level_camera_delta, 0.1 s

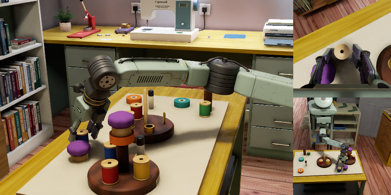R -201 481 1058, -34 87 36, 73 0 68, 60. Base. Camera 537, -1 33 94, 100 2 0

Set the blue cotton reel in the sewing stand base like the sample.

R498504502499500501500
